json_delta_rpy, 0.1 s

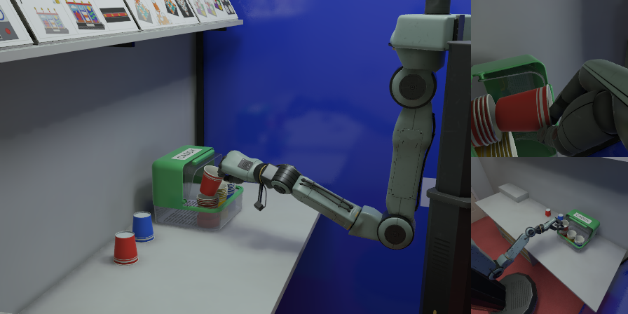R 625 200 174, 84 -27 -47, 53 58 62, 0, tips 19 47 148, 23 61 150, 8 54 76, -14 52 67. Base. Camera -826 1387 742, 74 -63 -26, -65 -76 1

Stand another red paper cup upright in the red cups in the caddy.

{"arm": {"position": {"x": 1.7, "y": 0.8, "z": -7.7}, "rotation": {"roll": -0.7, "pitch": 1.7, "yaw": 0.0}}}
